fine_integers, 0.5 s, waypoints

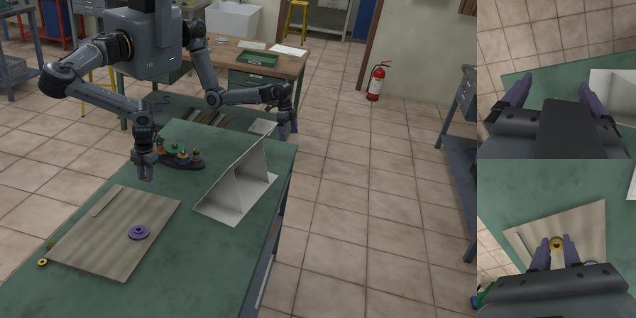R 355 -344 113, 0 0 -100, 97 25 0, 27. L 608 310 151, 34 0 -94, 0 -100 0, 94. Base. Camera 1355 -1163 1031, -48 69 -54, 79 61 8
35519,-34426,11347,19217,24812,-27,2665,60833,31012,15122,-30920,-39,-5423,9400,0,0,0

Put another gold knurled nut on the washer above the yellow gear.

31777,-19913,11323,11134,29377,17,0,60846,31026,15131,-30925,-37,-5429,9400,1,5,1
